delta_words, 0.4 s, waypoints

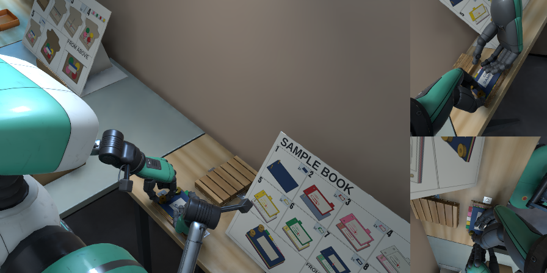R 2 936 776, -23 27 94, 7 96 -26, 17, tips 15 31 125, 21 63 125, 4 63 125, -12 63 121, -28 65 110. L -73 963 808, 3 100 3, -97 4 -23, 6, tips 15 -32 124, 15 -62 126, 7 -45 63, -10 -41 57, -22 -41 51. Base. Camera 1000, 3 68 74, 100 -4 0

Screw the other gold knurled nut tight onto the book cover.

R down 2 tipaway 1 open 1t500500500i500500500m500503500r500499500l500500500 L up 1 away 1 cw 24 tipright 1 close 6t500498499i501503499m500500500r500500500l500499500 B500501500
